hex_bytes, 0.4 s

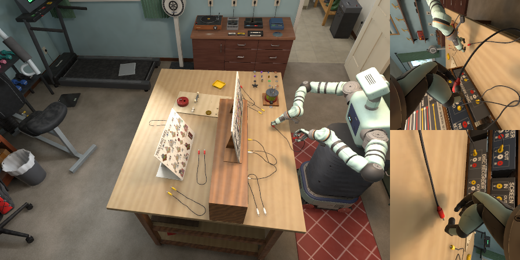R 531 1376 1225, -28 82 50, -87 0 -49, 10, tips 14 24 90, 14 56 92, 5 36 63. L 560 1198 926, -70 71 -4, 5 0 -100, 2, tips 16 -28 91, 15 -48 92, 5 -37 53. Base. Camera 1413, -5 76 65, 100 6 0

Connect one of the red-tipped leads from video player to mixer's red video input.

82A7FF8377FA8007F3E10800800800800800800800800800800800800800800800FFF800800800800800800800800800800800800
